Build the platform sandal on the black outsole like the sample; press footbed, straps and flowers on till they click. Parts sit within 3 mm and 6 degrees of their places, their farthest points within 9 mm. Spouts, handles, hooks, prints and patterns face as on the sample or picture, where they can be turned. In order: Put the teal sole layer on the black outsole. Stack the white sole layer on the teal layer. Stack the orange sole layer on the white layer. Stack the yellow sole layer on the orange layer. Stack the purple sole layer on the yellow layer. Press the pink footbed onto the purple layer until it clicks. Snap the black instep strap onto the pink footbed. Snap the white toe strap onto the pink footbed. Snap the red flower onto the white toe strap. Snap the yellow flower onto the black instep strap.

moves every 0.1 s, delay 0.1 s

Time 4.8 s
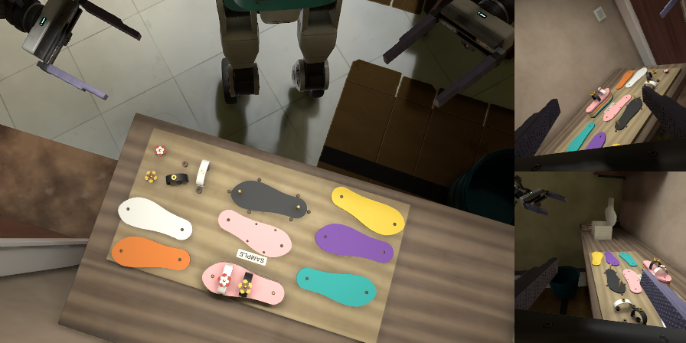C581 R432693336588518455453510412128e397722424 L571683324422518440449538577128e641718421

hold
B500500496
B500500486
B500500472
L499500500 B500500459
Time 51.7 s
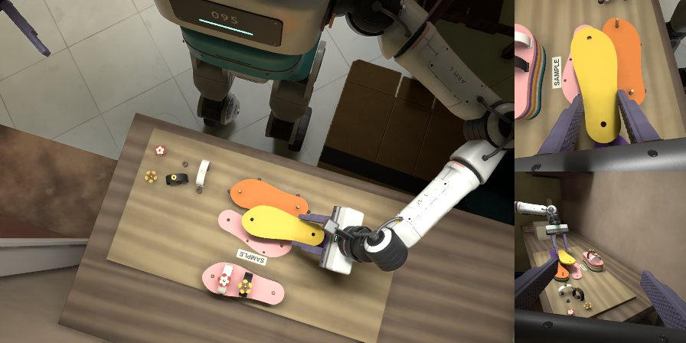C581 R385684326565518426424510435128e385713421 L524745256450586515528500596053e608680301

hold
hold
L496500507
L492500517
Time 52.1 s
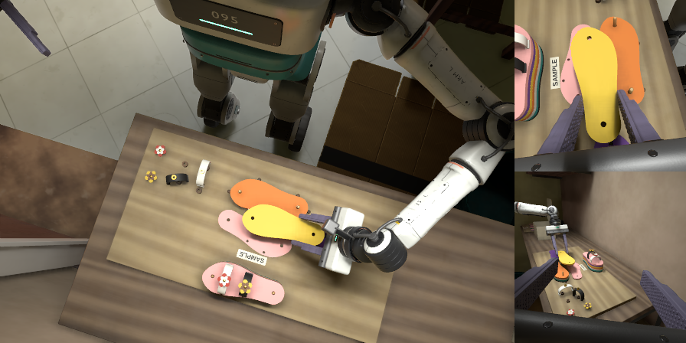C581 R385684326565518426424510435128e385713421 L524745256451586515529500596053e608681301

L487500528
L484501534
L485504530
L489508522
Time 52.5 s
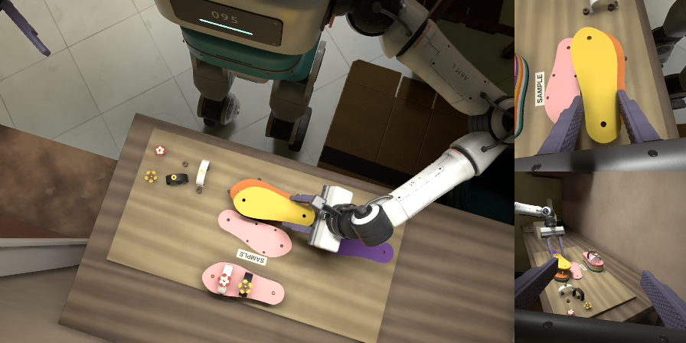C581 R385684326565518426424510435128e385713421 L518746268451586515529500596053e610680303

L494512511500500501500
L498515503
L500515500
L500514500
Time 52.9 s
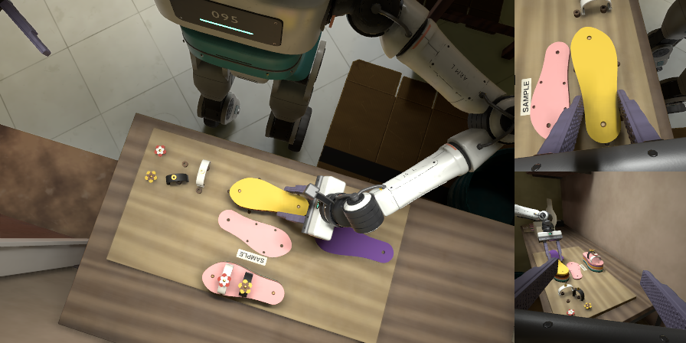C581 R386684326565518426424510435128e385713421 L516751273450585515529500596053e611681304

L500508500
hold
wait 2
L500500500500500500513
hold
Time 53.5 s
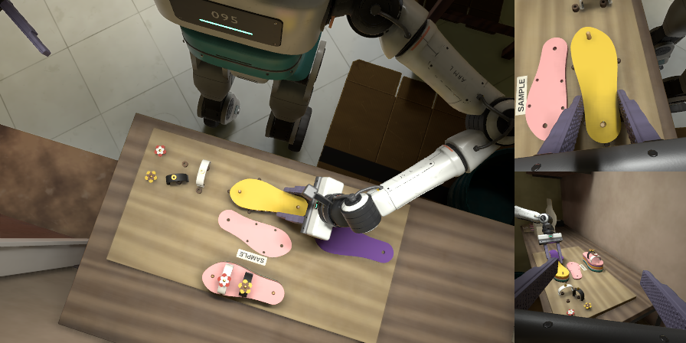C581 R385684326565518426424510435128e385713421 L516754273450586515529500596053e610682304

hold
hold
hold
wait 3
L501496499
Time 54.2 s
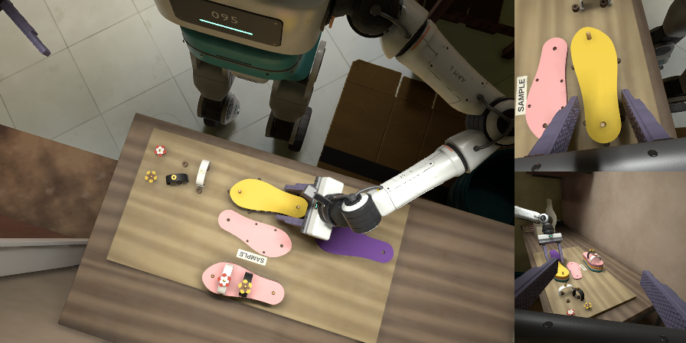C581 R385684326565518426424510435128e385713421 L516754273450586515529500596066e610682304

L503492498500500500526
L509489494500500502500
L516488489501500503500
L526491482502500504500
